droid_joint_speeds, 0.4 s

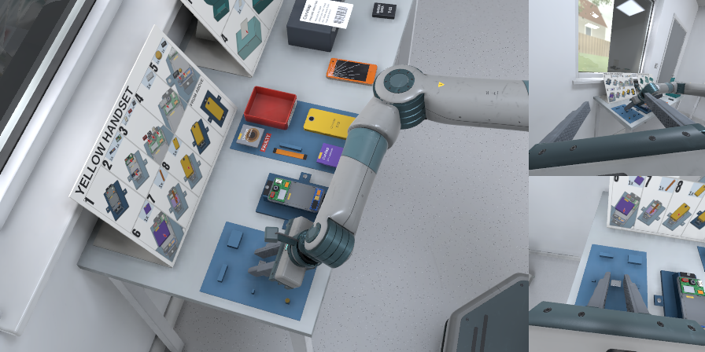R joints 80 7 -87 91 -137 89 87, 720 68 32, 60 -3 -80, -6 -100 0, 31. L joints 4 45 52 119 -68 79 -11, 472 464 287, 72 -69 -7, -65 -71 27, 128. Torso joints 597. Base. Camera 444 546 1407, 20 -43 -88, -96 -26 -10

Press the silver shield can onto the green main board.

[-0.01, 0.00, 0.00, 0.00, -0.01, -0.01, 0.00, 0.76, 0.00, 0.00, 0.00, 0.00, 0.00, 0.00, 0.00, 0.00, 0.000, 0.000, 0.000, 0.000]
